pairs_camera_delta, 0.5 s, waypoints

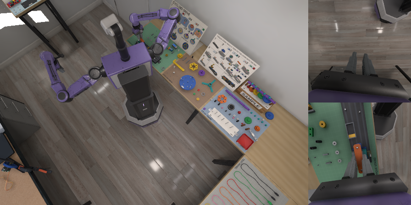R -130 -606 1538, 17 44 88, -74 64 -18, 19. L -806 -285 1435, 3 31 95, 51 82 -28, 21. Base. Camera 1374, -4 -31 -95

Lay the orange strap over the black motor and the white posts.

R: position x=+0 y=+4 z=+11 rotation rx=-0.5 ry=-0.2 rz=-0.5 grip=-9 | base forward=+0 left=+0 turn_left=+0.0
